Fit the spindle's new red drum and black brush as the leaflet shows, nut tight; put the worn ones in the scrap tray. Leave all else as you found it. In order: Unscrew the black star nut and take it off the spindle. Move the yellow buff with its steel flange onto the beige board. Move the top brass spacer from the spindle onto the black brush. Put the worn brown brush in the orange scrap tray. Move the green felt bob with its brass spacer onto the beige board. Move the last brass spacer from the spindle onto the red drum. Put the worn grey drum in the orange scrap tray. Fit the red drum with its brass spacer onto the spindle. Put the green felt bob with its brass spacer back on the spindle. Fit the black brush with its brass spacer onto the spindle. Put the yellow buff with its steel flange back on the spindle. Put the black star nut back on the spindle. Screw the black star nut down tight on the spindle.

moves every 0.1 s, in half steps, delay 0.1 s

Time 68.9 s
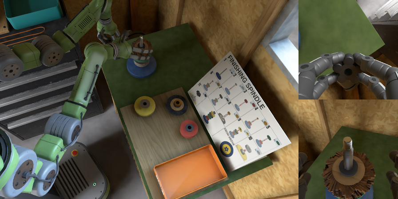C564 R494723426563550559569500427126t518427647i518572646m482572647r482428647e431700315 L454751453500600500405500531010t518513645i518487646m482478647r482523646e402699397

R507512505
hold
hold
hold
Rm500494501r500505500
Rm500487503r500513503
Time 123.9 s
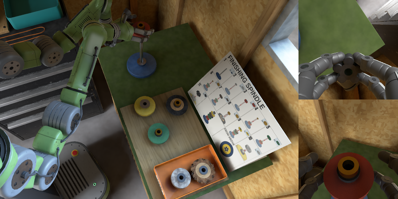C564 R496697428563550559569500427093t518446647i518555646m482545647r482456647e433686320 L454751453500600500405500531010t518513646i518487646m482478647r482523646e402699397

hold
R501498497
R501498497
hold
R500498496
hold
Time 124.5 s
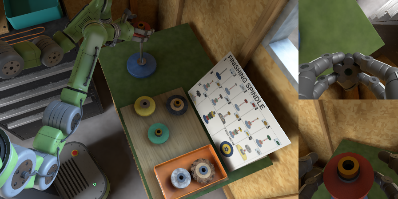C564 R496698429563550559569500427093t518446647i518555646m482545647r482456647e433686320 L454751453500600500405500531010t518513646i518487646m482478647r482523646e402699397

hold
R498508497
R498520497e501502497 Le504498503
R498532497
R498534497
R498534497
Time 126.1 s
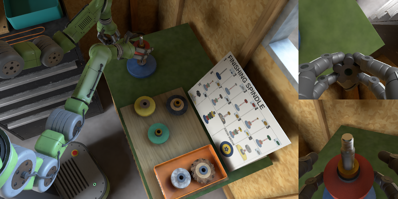C564 R496732429563550559568499427093t518446647i518555646m482545647r482456647e432698318 L454751453500600500405500531010t518513646i518487646m482478647r482523646e402700397

R498578497
R498566497
R498554497
R500536496
R500524496
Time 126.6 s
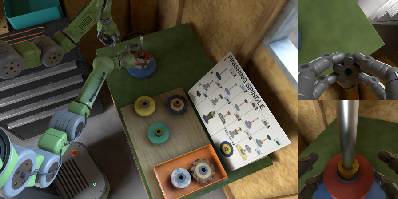C564 R496748429563550559568500427093t518446647i518555646m482545647r482456647e433702319 L454751453500600500405500531010t518513646i518487646m482478647r482523646e402700397

R501508497
R498502497
hold
hold
Rt500493500i500507500m500510500r500490500
Rt500493501i500506501m500513500r500486500
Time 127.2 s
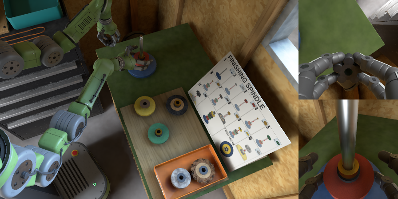C564 R496749429563550559569500427096t518444647i518556647m482546647r482456647e433703319 L454751453500600500405500531010t518513646i518487646m482478647r482523646e402700397

Rt500494501i500506500m500517498r500481498
Rt500494500i500506500m500512499r500486498
R501498497t500492500i500506500m500507500r500492500
Rt500492499i500506500m500504501r500496501
Ri500505500m500504501r500497501
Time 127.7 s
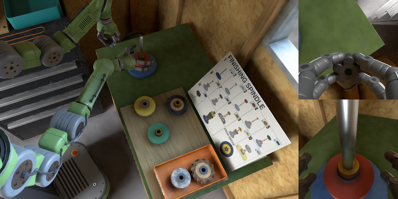C564 R496750429563550559569500427117t518433647i518566647m482563646r482436646e433703319 L454751453500600500405500531010t518513646i518487646m482478647r482523646e402700397

Rt500499499m500505500r500495500
Rt500501500i500501500m500505500
Rm500503500
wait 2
R488486486
R475474472
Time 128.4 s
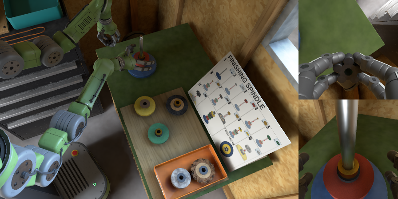C564 R496750429563550559569500427122t518431647i518569647m482569647r482431646e433703319 L454751453500600500405500531010t518513646i518487646m482478647r482523646e402700397

R461458458
R452450447
R456450429500502500500
R472462413500508500500
R494480395500516500500
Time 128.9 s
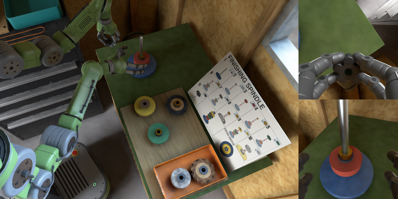C564 R486739415563550559568500427122t518431647i518569647m482569647r482431646e427705306 L454751453500600500405500531010t518513646i518487646m482478647r482523646e402700397

R515498384500522500500
R527508375500526500500
R530510373500526500500
R529508372500526500500
R529508372499526498500
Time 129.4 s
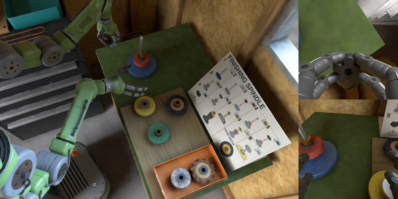C564 R491739382574551545552501415122t518431647i518569647m482569647r482431646e420708280 L454751453500600500405500531010t518513646i518487646m482478647r482523646e402699397

R529510372499526498500
R529510372499526498500
R529510372499526498500
R530510373499526498500
R529510379499524498500e466510448 Le501500502
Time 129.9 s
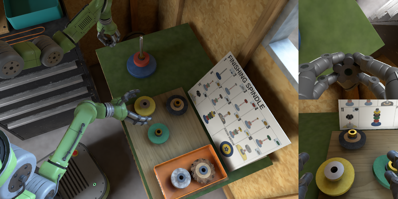C564 R497741353581550530535500406122t518431647i518569647m482569647r482431646e415708265 L454751453500600500405500531010t518513646i518487646m482478647r482523646e402699397

R525508388500524500500e464522456 Le501498502
R518506412500518500500e472522470
R514504442499512498500e480516484 Le501500502
R508502468499508498500e492510493
Re500504500
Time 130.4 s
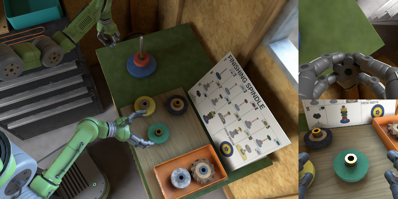C564 R502743330584550518521500402122t518431647i518569647m482569647r482431646e406711255 L454751453500600500405500531010t518513646i518487646m482478647r482523646e402700397

hold
hold
R510512501
R521526504
R535540506
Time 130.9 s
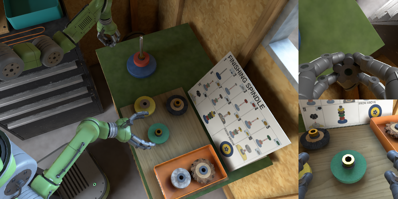C564 R504745331585550517520500402122t518431647i518569647m482569647r482431646e407712257 L454751453500600500405500531010t518513646i518487646m482478647r482523646e402700397

R542548509
R544550510
R541546507
R531536503
R520526503
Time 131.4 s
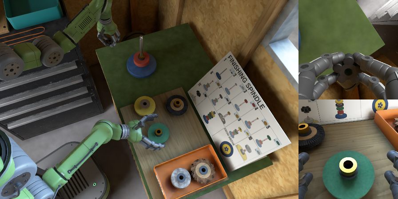C564 R515757333585550517520500402122t518431647i518569647m482569647r482431646e411716265 L454751453500600500405500531010t518513646i518487646m482478647r482523646e402700397

R510514501
hold
R499498498
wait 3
Rm500492501r500510502
Rm500482504r500520504
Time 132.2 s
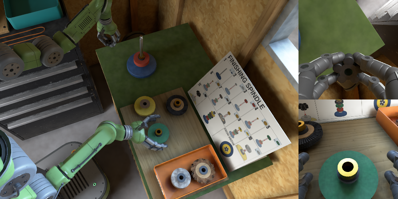C564 R517759333585550517520500402122t518431647i518569647m482569647r482431647e411717266 L454751453500600500405500531010t518513646i518487646m482478647r482523646e402700397

Rm500482504
Rm500484502r500515501
Rr500511500
Rm500490500r500512500
Rm500487500r500517500
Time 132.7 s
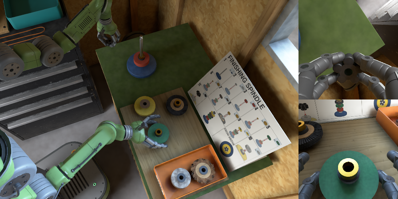C564 R517759333585550517520500402122t518431647i518569647m482554650r482448649e411717266 L454751453500600500405500531010t518513646i518487646m482478647r482523646e402700397

Rm500485500r500519500
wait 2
R499478498
R498454501
R495430512
R492424523
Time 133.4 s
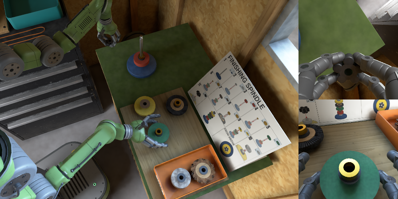C564 R516753333585550517520500402122t518431647i518569647m482554649r482450649e411715266 L454751453500600500405500531010t518513646i518487646m482478647r482523646e402700397

R492434534
R492458534
R494480522
hold
hold
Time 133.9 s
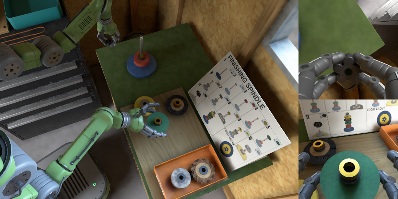C564 R515742341585550517520500402122t518431647i518569647m482554649r482450649e414714268 L454751453500600500405500531010t518513646i518487646m482478647r482523646e402700397

hold
R494488515500496500500
R490478535500492500500
R484460566502488499500
R480448587500484500500
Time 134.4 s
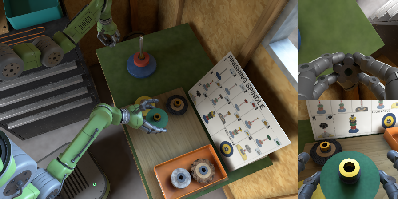C564 R514739345584550520523500403122t518431647i518569647m482554649r482450649e415714270 L454751453500600500405500531010t518513646i518487646m482478647r482523646e402700397

R475436603500480500500
R473434607500478500500
R473432607500478500500
R473432607500478500500
R473432609503478501500
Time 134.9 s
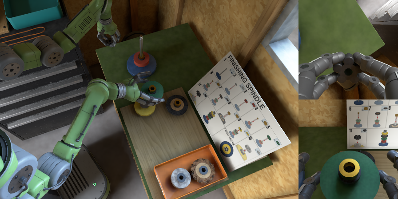C564 R507722376579550535541499409122t518431647i518569647m482554649r482450649e424709286 L454751453500600500405500531010t518513646i518487646m482478647r482523646e402700397

R473434609503478501500
R473432609501478502500
R473434609500478500500
R474436606500476500500
R473444604503474501500
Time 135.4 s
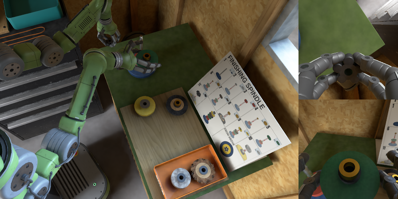C564 R502707402572550548556499417122t518431647i518569647m482554649r482450649e429702302 L454751453500600500405500531010t518513646i518487646m482478647r482523646e402700397

R474454606503478501500
R476470600500482500500
R480480580500488500500
R485492552503490501500
R493498524
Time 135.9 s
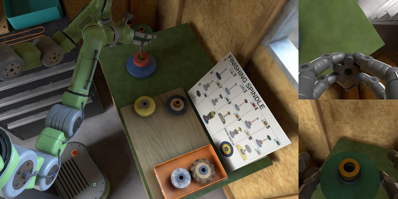C564 R496699428563550559568500427122t518431647i518569647m482554649r482450649e433691321 L454751453500600500405500531010t518513646i518487646m482478647r482523646e402700397

hold
hold
hold
hold
hold
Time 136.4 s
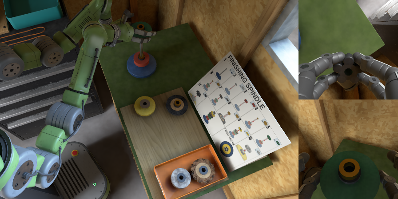C564 R496699429563550560569500428122t518431647i518569647m482554649r482450649e433692321 L454751453500600500405500531010t518513646i518487646m482478647r482523646e402700397

R500508496
R500520496
R500532496
R500534496
R500538496
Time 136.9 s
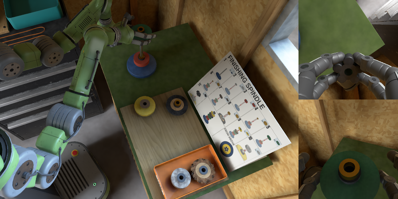C564 R496705429563550560569500428122t518431647i518569647m482554649r482450649e433694320 L454751453500600500405500531010t518513646i518487646m482478647r482523646e402700397

R500536496
R500536496
R498538497
R498550497
R498564497
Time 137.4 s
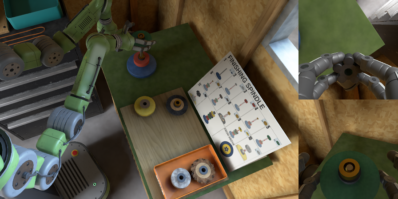C564 R496716429563550560569500427122t518431647i518569647m482554649r482450649e433698319 L454751453500600500405500531010t518513646i518487646m482478647r482523646e402700397

R500578496
R501580497
R501572497
R498554497
R498538497
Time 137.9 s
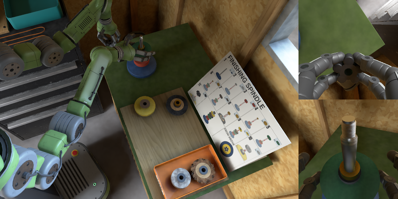C564 R496734429563550560569500427122t518431647i518569647m482554649r482450649e432704318 L454751453500600500405500531010t518513646i518487646m482478647r482523646e402700397

R498526497
R500512496
hold
hold
Rt500496500i500503500m500504501r500493500
Rm500502502r500494501
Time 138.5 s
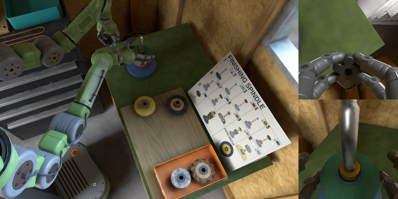C564 R496738429563550560569500428124t518430647i518570647m482555649r482449650e432705318 L454751453500600500405500531010t518513646i518487646m482478647r482523646e402700397

Rm500500502
Rm500505500r500493500
R499498498m500512498r500489498
Rm500515496r500488497
Rr500488497
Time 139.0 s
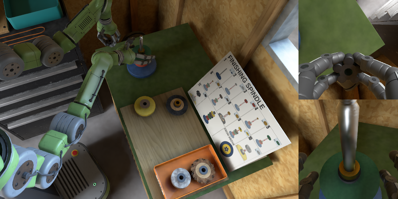C564 R496738429563550560569500427126t518427647i518572647m482566649r482435649e432705318 L454751453500600500405500531010t518513646i518487646m482478647r482523646e402700397

hold
hold
hold
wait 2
R487484484
R473470467
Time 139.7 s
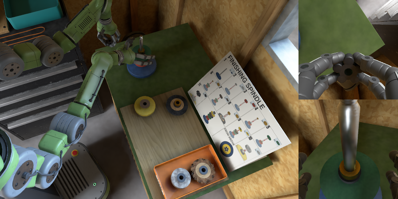C564 R495737428563550560569500427126t518427647i518572647m482572647r482428647e432705317 L454751453500600500405500531010t518513646i518487646m482478647r482523646e402700397

R457452451
R453444439
R471454427500506500500
R501478419500512500500
R540504411499518498500
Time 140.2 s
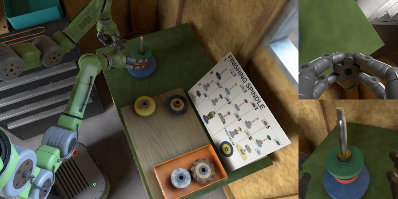C564 R487727413565550558566501425126t518427647i518572647m482572647r482428647e426708303 L454750453500600500405500531010t518513646i518487646m482478647r482523646e402700397

R567524403497522499500
R584534396498526501500
R587534392500528500500
R587534392502528499500
R585534393499528498500
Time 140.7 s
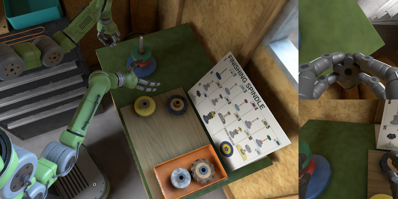C564 R507735387575550543549501413126t518427647i518572647m482572647r482428647e426712290 L454751453500600500405500531010t518513646i518487646m482478647r482523646e402700397

R582534397499526498500
R577532404499524498500
R561524425500520500500
R540516448500514500500
R519508473
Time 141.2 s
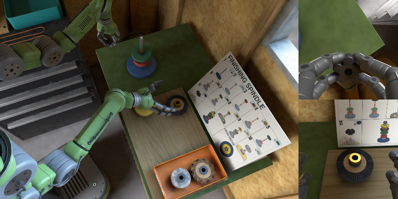C564 R524742365581550529533500406126t518427647i518572647m482572647r482428647e427714285 L454751453500600500405500531010t518513646i518487646m482478647r482523646e402700397

hold
hold
hold
hold
R508510502
R522524506
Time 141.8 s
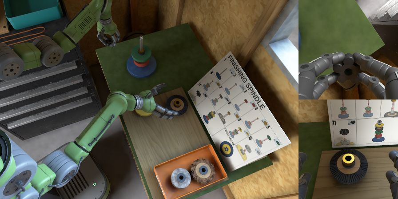C564 R525743364582550528532500405126t518427647i518572647m482572647r482428647e427715285 L454751453500600500405500531010t518513646i518487646m482478647r482523646e402700397

R534538511500502500500
R542546513
R542550513
R538546511
R530536509
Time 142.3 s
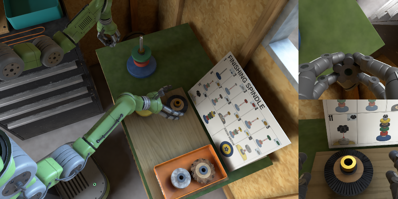C564 R534753367582550527531500405126t518427647i518572647m482572647r482428647e433715291 L454751453500600500405500531010t518513646i518487646m482478647r482523646e402700397

R519524505
R510512501
hold
R499500498
hold
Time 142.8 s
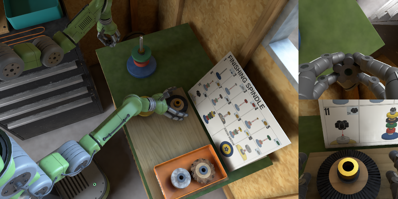C564 R539759369582550527531500405126t518427647i518572647m482572647r482428647e437716294 L454751453500600500405500531010t518513646i518487646m482478647r482523646e402700397

Rm500498499r500502499
Rm500490502r500510502
Rm500488503r500512503
Rm500487503r500513503
Rm500490501r500510501
Rm500493500r500507500
Rm500493500r500507500
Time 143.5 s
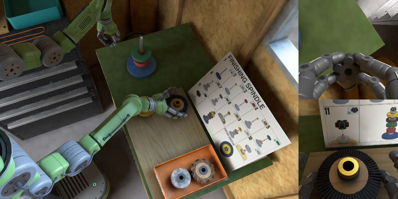C564 R539759369582550527531500405126t518427647i518572647m482558649r482442649e437716294 L454751453500600500405500531010t518513646i518487646m482478647r482523646e402700397

Rm500490500r500509500
Rm500489501r500511501
hold
Rm500489501
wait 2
R499476498
R497450499
R489424509
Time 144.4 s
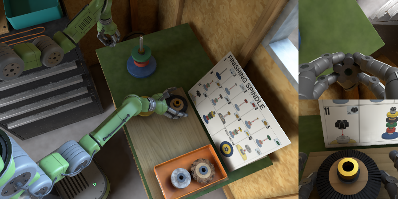C564 R539756369582550527531500405126t518427647i518572647m482557649r482443649e436715294 L454751453500600500405500531010t518513646i518487646m482478647r482523646e402700397

R477416517
R471428523
R471452523
R483476514
hold
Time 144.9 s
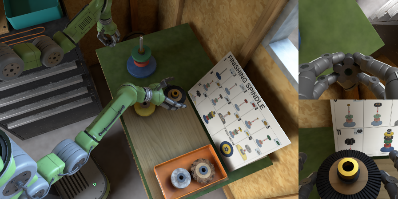C564 R533740374582550527532500405126t518427647i518572647m482557649r482443649e435712295 L454751453500600500405500531010t518513646i518487646m482478647r482523646e402700397

hold
R499498498
R496494500
R485482511500496500500
R471464523500492500500
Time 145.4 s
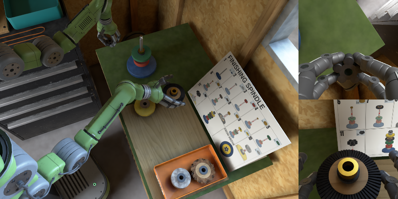C564 R533739375582550528532500405126t518427647i518572647m482557649r482443649e435711295 L454751453500600500405500531010t518513646i518487646m482478647r482523646e402700397

R452442541500486500500
R435422557500482500500
R424408565500480500500
R422404569500480500500
R421404572500478500500
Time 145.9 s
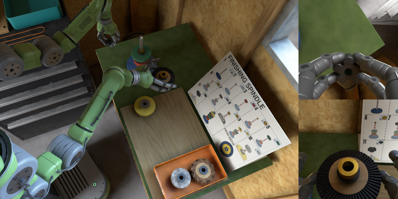C564 R517720390577550540546499411126t518427647i518572647m482557649r482443649e432706299 L454751453500600500405500531010t518513646i518487646m482478647r482523646e402700397

R422406573500478500500
R428414584503476501500
R436426595501476502500
R447446607500476500500
R461468611500480500500
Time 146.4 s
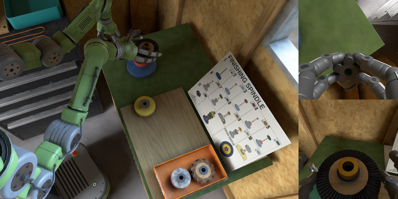C564 R501701411569550553561500421126t518427647i518572647m482557649r482443649e432699308 L454751453500600500405500531010t518513646i518487646m482478647r482523646e402700397

R475486592501484502500
R487492562503490501500
R495498528503494501500
R498498505
hold
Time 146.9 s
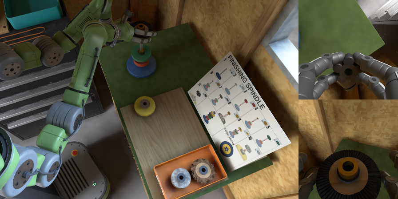C564 R496699429563550559569500427126t518427647i518572647m482557649r482443649e434692322 L454751453500600500405500531010t518513646i518487646m482478647r482523646e402700397

hold
hold
hold
R501510497
R500522496
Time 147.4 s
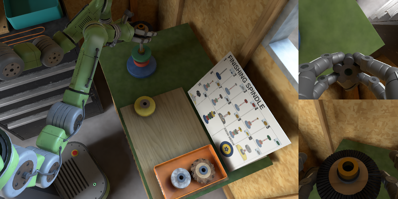C564 R496699429563550560569500427126t518427647i518572647m482557649r482443649e434692322 L454751453500600500405500531010t518513646i518487646m482478647r482523646e402700397

R499530494
R500532496
R500534496
R500536496
R498536497
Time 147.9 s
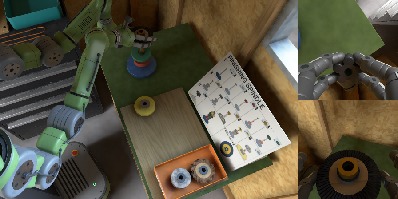C564 R496708429563550560569500427126t518427647i518572647m482557649r482443649e433696320 L454751453500600500405500531010t518513646i518487646m482478647r482523646e402700397

R499536498
R498546497
R500554496
R500558496
R501550497
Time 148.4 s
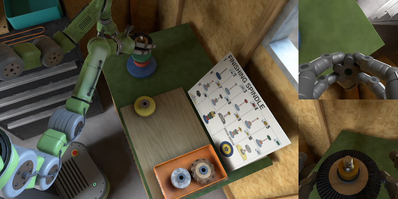C564 R496720429563550560569500427126t518427647i518572647m482557649r482443649e433699319 L454751453500600500405500531010t518513646i518487646m482478647r482523646e402700397

R498538497
R498526497
R498512497
hold
hold
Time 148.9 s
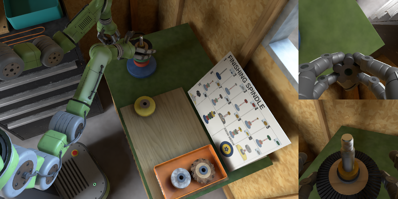C564 R496727429563550560569500427126t518427647i518572647m482557649r482443649e432702318 L454751453500600500405500531010t518513646i518487646m482478647r482523646e402700397

hold
Rt500502500i500499500m500505500r500495500
Rm500503501r500497501
Rm500502502 Lt500488494r501474490
Rm500505500r500495500
Rm500510498r500491498
